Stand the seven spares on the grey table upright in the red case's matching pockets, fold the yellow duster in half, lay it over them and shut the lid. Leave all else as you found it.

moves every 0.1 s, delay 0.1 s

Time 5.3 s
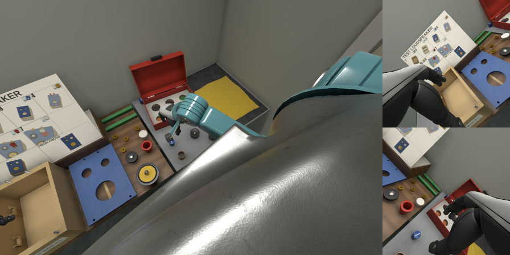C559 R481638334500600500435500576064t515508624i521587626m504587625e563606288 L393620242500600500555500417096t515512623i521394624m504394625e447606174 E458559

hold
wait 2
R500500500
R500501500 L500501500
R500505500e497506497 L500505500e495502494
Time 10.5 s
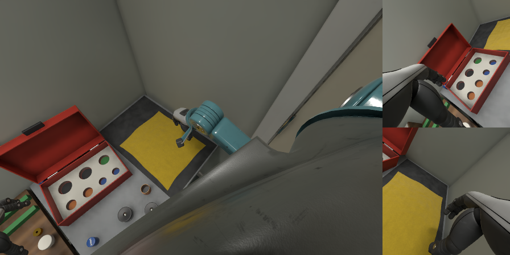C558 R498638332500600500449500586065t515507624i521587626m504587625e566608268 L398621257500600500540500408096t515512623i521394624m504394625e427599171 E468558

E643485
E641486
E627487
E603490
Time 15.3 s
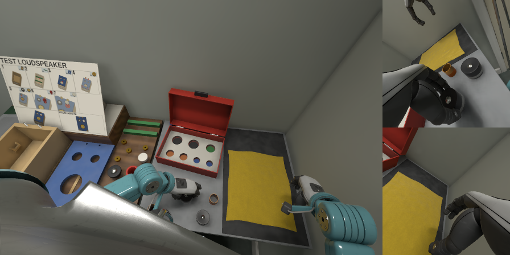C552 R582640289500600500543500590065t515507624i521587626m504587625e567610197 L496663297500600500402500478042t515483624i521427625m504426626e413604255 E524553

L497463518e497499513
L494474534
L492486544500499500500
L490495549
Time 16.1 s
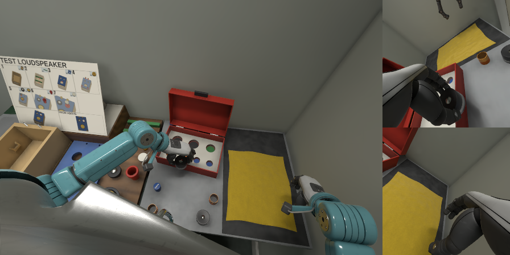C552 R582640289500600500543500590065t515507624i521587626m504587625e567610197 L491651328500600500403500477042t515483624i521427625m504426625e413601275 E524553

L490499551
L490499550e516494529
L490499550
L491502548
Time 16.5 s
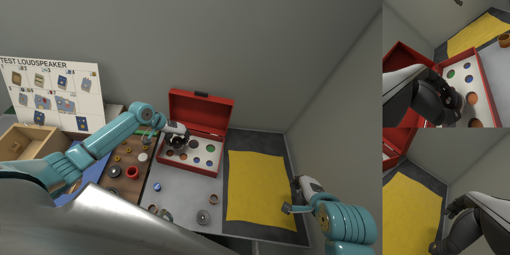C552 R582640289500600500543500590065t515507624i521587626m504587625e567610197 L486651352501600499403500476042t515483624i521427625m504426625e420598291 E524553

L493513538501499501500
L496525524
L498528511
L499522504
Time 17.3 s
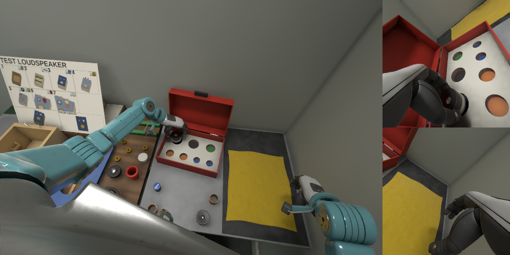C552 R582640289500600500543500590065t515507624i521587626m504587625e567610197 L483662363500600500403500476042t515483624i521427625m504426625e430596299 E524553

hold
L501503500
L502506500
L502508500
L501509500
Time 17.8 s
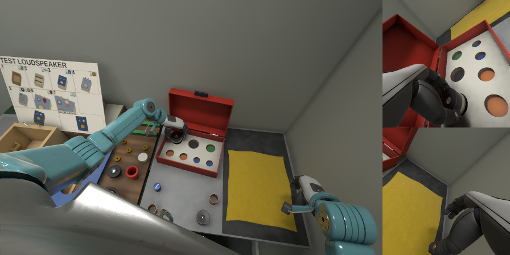C552 R582640289500600500543500590065t515507624i521587626m504587625e567610197 L484664363500600500403500476042t515483624i521427625m504426625e431596299 E524553

L500510500
L499510500500500500500t500484498i500507499m500509498
L499508501
hold
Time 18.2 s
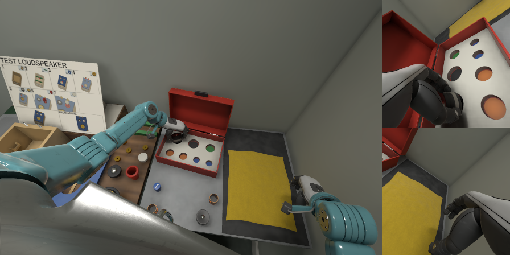C552 R582640289500600500543500590065t515507624i521587626m504587625e567610197 L484668363500600500403500476037t517480624i521431625m504426626e433597299 E524553

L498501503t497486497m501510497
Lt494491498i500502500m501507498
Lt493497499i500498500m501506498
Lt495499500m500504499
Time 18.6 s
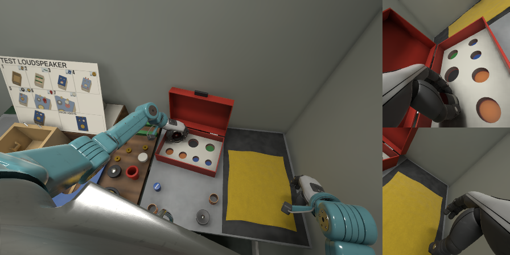C552 R582640289500600500543500590065t515507624i521587626m504587625e567610197 L484668363500600500403500476029t519475624i521435624m504426626e433597299 E524553

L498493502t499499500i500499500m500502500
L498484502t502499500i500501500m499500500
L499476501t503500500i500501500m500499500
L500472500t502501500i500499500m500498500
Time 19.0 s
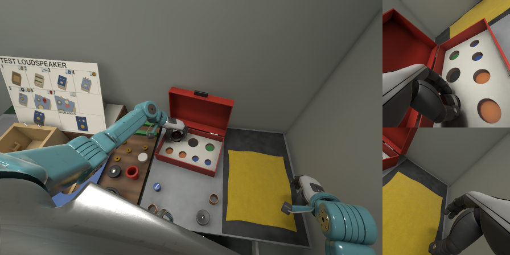C552 R582640289500600500543500590065t515507624i521587626m504587625e567610197 L484664363500600500403500476031t518477624i521434624m504426626e430596299 E524553

L499475500t500505500i500493501m500495500
L500482500t498511500i500486501m500491500
L500490500t497516500i500481501m500487499
Lt497514500i500484500
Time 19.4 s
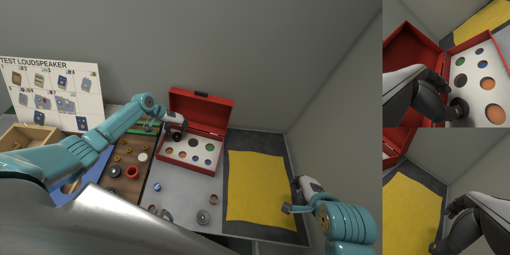C552 R582640289500600500543500590065t515507624i521587626m504587625e567610197 L484655363500600500403500476047t519483624i521424625m504419626e427595299 E524553

Lt497509500
hold
hold
L504501489500501500500
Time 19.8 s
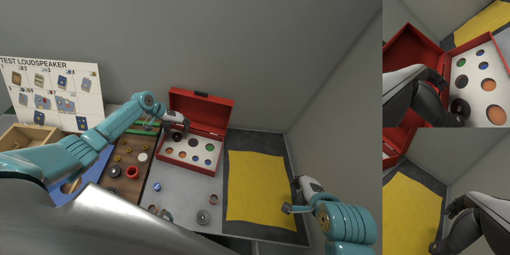C552 R582640289500600500543500590065t515507624i521587626m504587625e567610197 L484654363500600500403500476068t515495624i521412625m504411625e427595299 E524553

L508501476
L511501463500502500500
L514501454500503500500
L517502449500504500500
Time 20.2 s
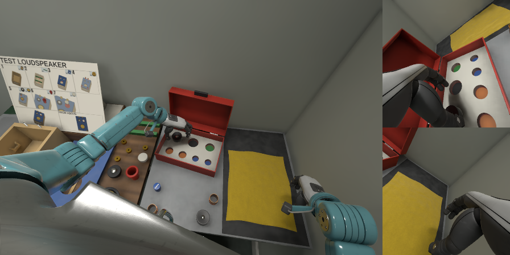C552 R582640289500600500543500590065t515507624i521587626m504587625e567610197 L488655352500600500403500478069t515495624i521412625m504411625e422599291 E524553

L518502447500504500500
L518502446499504499500
L518502446499504499500
L517502447500504500500e499509470
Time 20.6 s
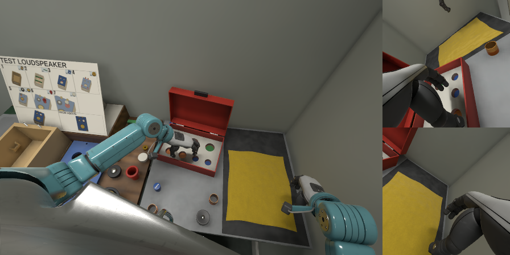C552 R582640289500600500543500590065t515507624i521587626m504587625e567610197 L495655330500600500401500483069t515495624i521412625m504411625e418602279 E524553

L517502447500504500500
L518502447500503500500
L518502447500503500500
L517502447499504500500
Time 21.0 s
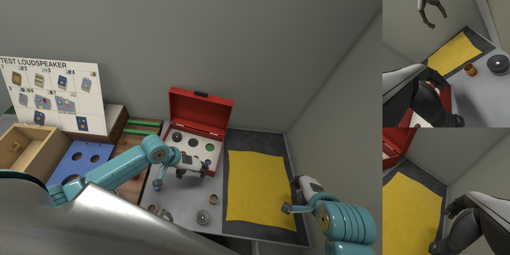C552 R582640289500600500543500590065t515507624i521587626m504587625e567610197 L502656310500600500401500488069t515495624i521412625m504411625e419605269 E524553

L517502447499504500500
L517504448500504500500
L516509451500504500500
L511521467
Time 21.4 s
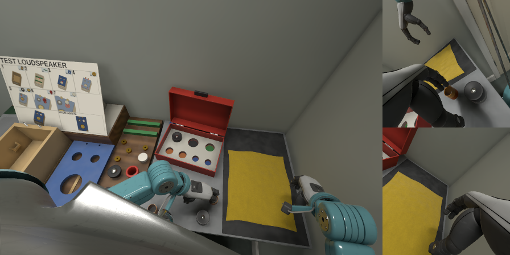C552 R582640289500600500543500590065t515507624i521587626m504587625e567610197 L509657288500600500400500493069t515495624i521412625m504411625e421607257 E524553

L505532485
L501531497
L500522500
L500511501
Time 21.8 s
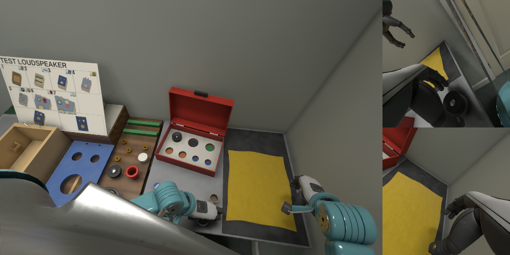C552 R582640289500600500543500590065t515507624i521587626m504587625e567610197 L512668279500600500400500495069t515495624i521412625m504411625e424608252 E524553

hold
hold
hold
Lt500493500i500506500m500506500
Lt500488500i500512500m500511500
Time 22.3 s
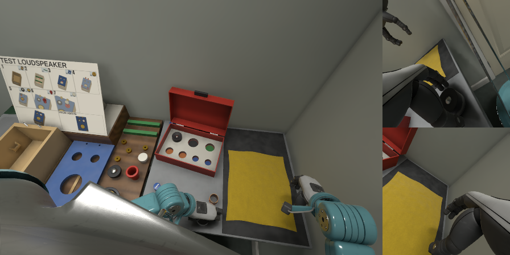C552 R582640289500600500543500590065t515507624i521587626m504587625e567610197 L512671279500600500400500495069t515495624i521412625m504411625e424608252 E524553

Lt500487500i500513500m500512500
Lt500489500i500511500m500512500
Lt500499500i500501500m499500500
Lt500496500i500502500m500498500
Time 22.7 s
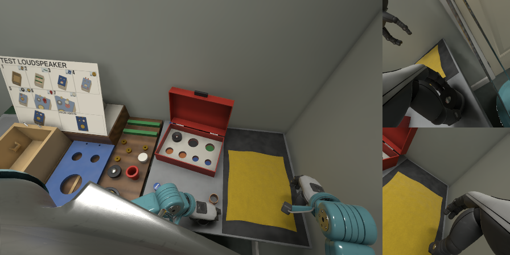C552 R582640289500600500543500590065t515507624i521587626m504587625e567610197 L512671279500600500400500495044t515484625i521425625m504424625e424608252 E524553

Lt501489498i499505499m500499499
Lt501487498i499508499m500503499
L500494500t501485497i500511498m500506499e500500495
L500485500i500513498m500507500
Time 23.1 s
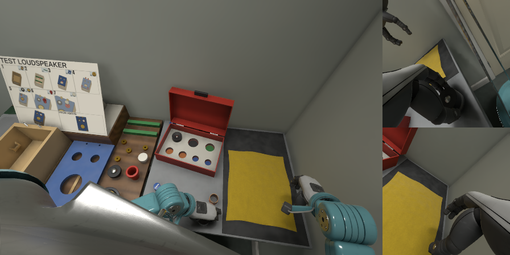C552 R582640289500600500543500590065t515507624i521587626m504587625e567610197 L512670279500600500400500495042t515481624i521424625m504423625e424608252 E524553

L500472500
L500459501t501485497m500505499
L499459512
L497469529
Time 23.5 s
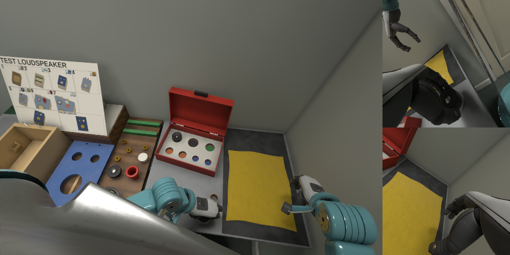C552 R582640289500600500543500590065t515507624i521587626m504587625e567610197 L512658280500600500400500495042t515482624i521425625m504425625e423608251 E524553

L495483543
L495493550
L495498552
L494499553e506496533
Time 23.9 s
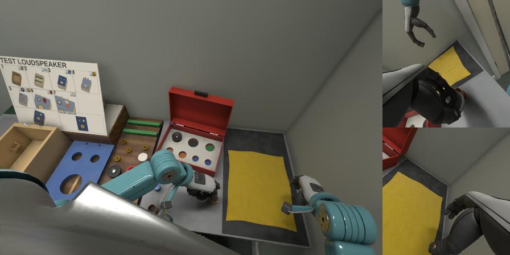C552 R582640289500600500543500590065t515507624i521587626m504587625e567610197 L510651298500600500400500495042t515482624i521425625m504425625e423608263 E524553

L494500553
L494500552
L494500552501501500500
L494499552
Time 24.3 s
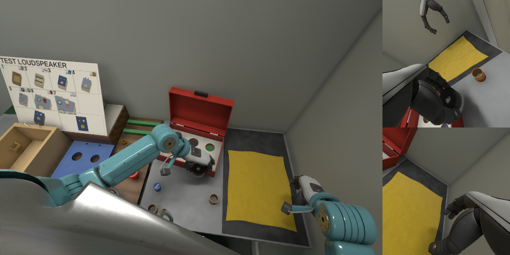C552 R582640289500600500543500590065t515507624i521587626m504587625e567610197 L507652322500600500400500496042t515482624i521425625m504425625e427605281 E524553

L495499552
L495499552500500500500
L494500552
L494500552
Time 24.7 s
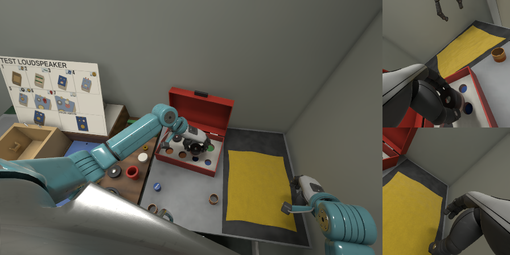C552 R582640289500600500543500590065t515507624i521587626m504587625e567610197 L505651342500600500400500497042t515482624i521425625m504425625e431601291 E524553

L495507545
L497519534
L498527520
L499526507
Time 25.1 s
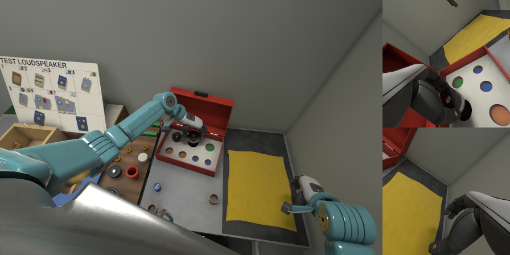C553 R582640289500600500543500590065t515507624i521587626m504587625e567610197 L503657359500600500400500497042t515482624i521425625m504425625e440595302 E524553

L499518501
L499508499
hold
hold
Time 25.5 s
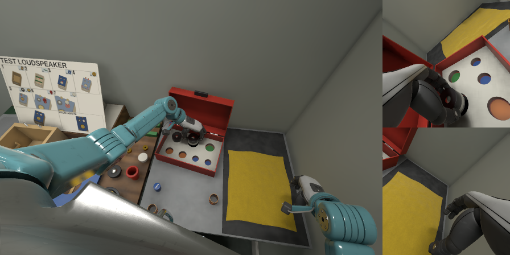C552 R582640289500600500543500590065t515507624i521587626m504587625e567610197 L503663360500600500400500496042t515482624i521425625m504425625e444595304 E524553

hold
L501505500
L501511500
L501514500
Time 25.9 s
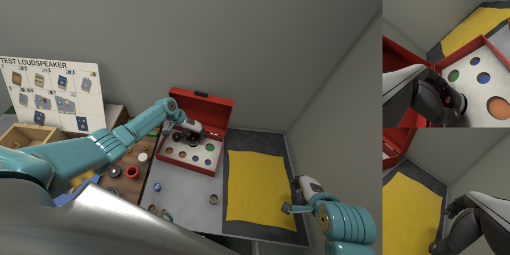C552 R582640289500600500543500590065t515507624i521587626m504587625e567610197 L503664360500600500400500496042t515482624i521425625m504425625e445595304 E524553

L500513500
L500508500
hold
L500500500
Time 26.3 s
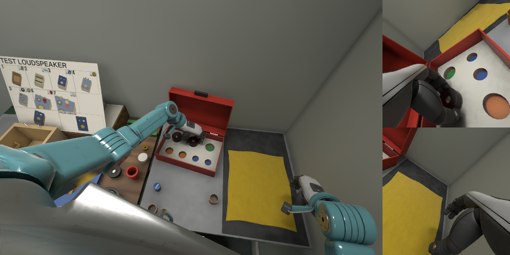C552 R582640289500600500543500590065t515507624i521587626m504587625e567610197 L503669360500600500400500496042t515482624i521425625m504425625e448594304 E524553

hold
hold
L500501500t500492499i500506499m500502499
Lt500499500i500501500m500501500
Lt500501500i500499500m500499500
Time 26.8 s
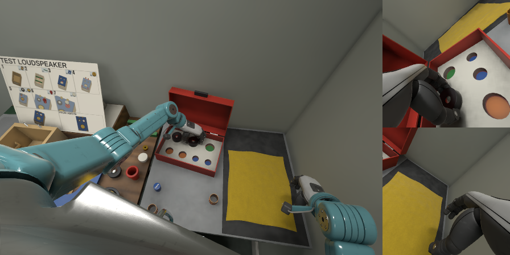C552 R582640289500600500543500590065t515507624i521587626m504587625e567610197 L503669360500600500400500496042t515482624i522425625m504425625e448594304 E524553

L500499500t500501500i500498500m500498500
Lt500501500i500497500m500497500
L500497500t500502500i500497500m500497500
L500487500t500508500i500492500m500493500
L500477498t500507500
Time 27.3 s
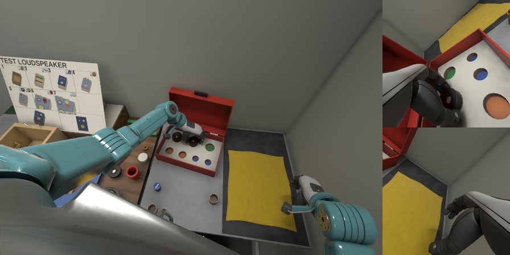C552 R582640289500600500543500590065t515507624i521587626m504587625e567610197 L503669360500600500400500496048t515485624i522422625m504422625e448594304 E524553

L503469488t500505500
L507468475
L511480460
L514494450
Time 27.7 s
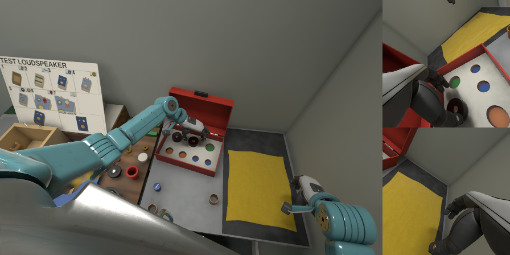C552 R582640289500600500543500590065t515507624i521587626m504587625e567610197 L505656353500600501400500496060t515491624i522415625m504416625e437598298 E524553

L516501446
L517502445e493516467
L517503445
L516503445
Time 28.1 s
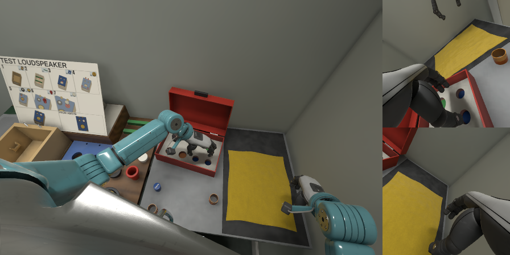C552 R582640289500600500543500590065t515507624i521587626m504587625e567610197 L512656330500600500400500496060t515491624i522415625m504416625e434605284 E524553

L516502446
L516502446499499500500
L515505446
L515509450
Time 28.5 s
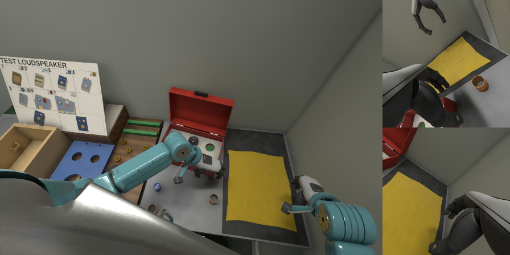C552 R582640289500600500543500590065t515507624i521587626m504587625e567610197 L518657310500600500400500496060t515491624i522415625m504416625e433608274 E524553

L510521466
L505532484
L501532496
L500523500e504501496
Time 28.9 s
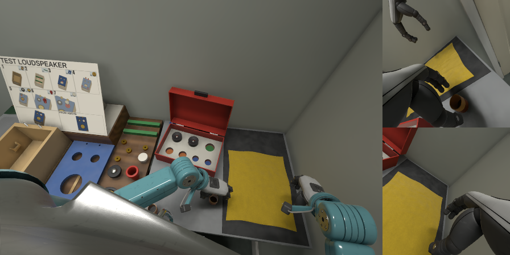C552 R582640289500600500543500590065t515507624i521587626m504587625e567610197 L522665295499600500400499495061t515491624i522415625m504416625e435610265 E524553

L500511500
hold
L500500501
hold
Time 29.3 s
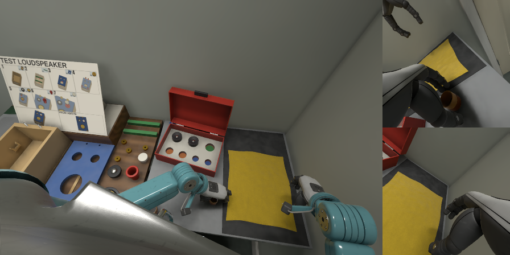C552 R582640289500600500543500590065t515507624i521587626m504587625e567610197 L522671295500600500400500495061t515491624i522415625m504416625e436611264 E524553

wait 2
Lt500496500i499503500m500503500
Lt500490500i499508500m500508500
Lt500487500i500512500m500512500
Lt500488500i500512500m500512500
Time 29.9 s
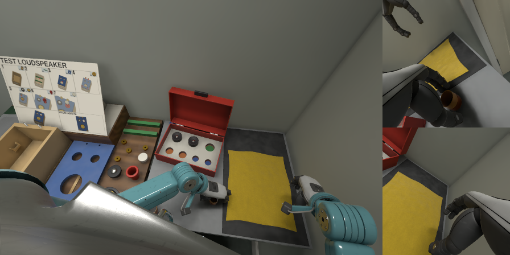C552 R582640289500600500543500590065t515507624i521587626m504587625e567610197 L522671295500600500400500495054t515488624i521418626m504419625e436611264 E524553

Lt500490500i500512500m500511500
Lt500500499i500502500m501500500
Lt500494499i500505499m500501500
Lt501488497i500507498m500503499
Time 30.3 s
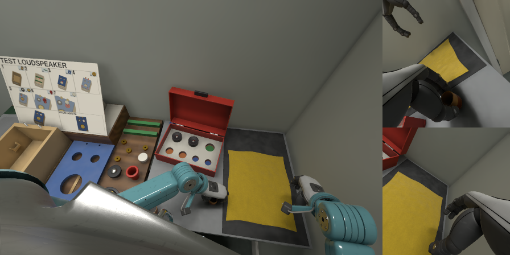C552 R582640289500600500543500590065t515507624i521587626m504587625e567610197 L522671295500600500400500495031t515477625i521431626m504431625e436611264 E524553

L500498500t501485497i500510498m500506499
L500490500t501492498i500507498m500503499
L500479500t501491498i499508498m500504499
L499466500i499507498
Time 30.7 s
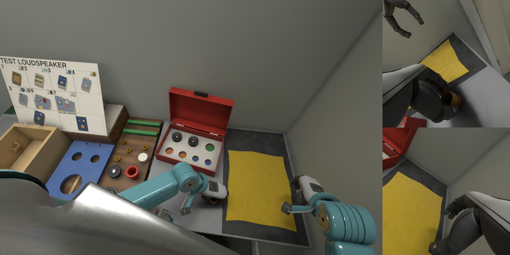C552 R582640289500600500543500590065t515507624i521587626m504587625e567610197 L522669295500600500400500495028t515475624i522432625m504431625e436610264 E524553

L497458504
L489464517499500500500t501489498
L481476531497500500500t501488497i500508498
L475489540495500500500t502486497i500509498m500504499
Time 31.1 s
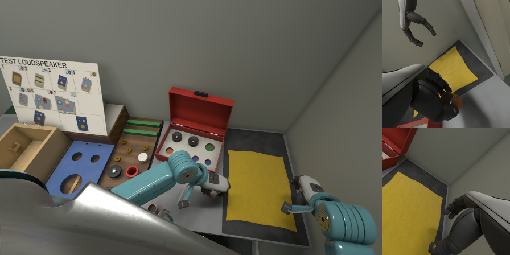C552 R582640289500600500543500590065t515507624i521587626m504587625e567610197 L519653300500600499400500495028t515475624i521432625m504432625e431609270 E524553

L473496544495501499500t501490498i500506499m500503499
L472500545495501500500e490490526
L472500545496500500500t501490498i499507498
L472500545496500500500t501488498i499508498m501504499
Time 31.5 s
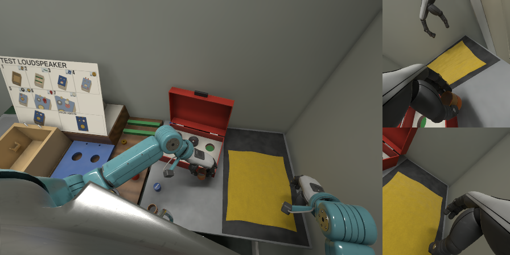C552 R582640289500600500543500590065t515507624i521587626m504587625e567610197 L509651315500600493400500496028t515475624i522432625m504432625e428606279 E524553

L472500545496500500500t502487497i499509498
L472500545496500500500t502486497i500509498m501505499
L473503543496500500500
L479514534497500500500
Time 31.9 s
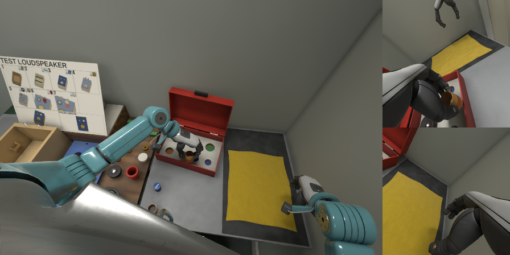C552 R582640289500600500543500590065t515507624i521587626m504587625e567610197 L497651334501599486400500496028t515475624i521432625m504432625e426601290 E524553

L486526522498500500500
L494528510
L498522503
L500512500500500501500
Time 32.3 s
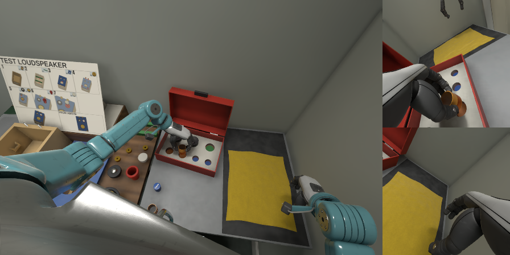C552 R582640289500600500543500590065t515507624i521587626m504587625e567610197 L491660344501598483400501496027t515475624i522432625m505432625e430598296 E524553

L500505500t501491498i499506499m500503499
L500501500
hold
Li499507498
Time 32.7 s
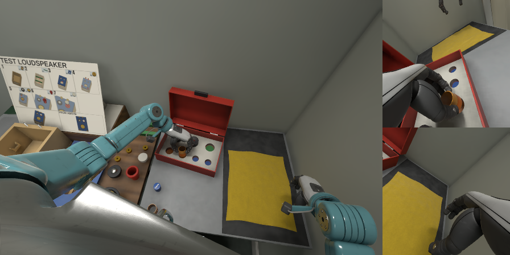C552 R582640289500600500543500590065t515507624i521587626m504587625e567610197 L491663344501598482400500496028t515475624i521432626m504432625e432598296 E524553

L500502500
L501506499
L502508499
L501507500
